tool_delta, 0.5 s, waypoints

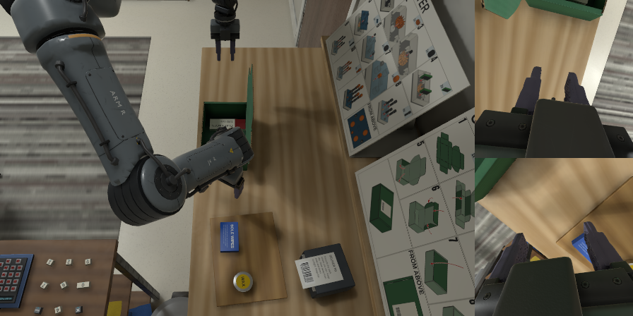R -25 943 459, 0 100 0, 87 0 -50, 82. L -29 870 926, 1 97 -26, -100 0 -2, 36. Base. Camera 1831, 1 86 51, 100 -1 0

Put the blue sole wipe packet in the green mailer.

R380589511500500439507 L500500500 B500500500
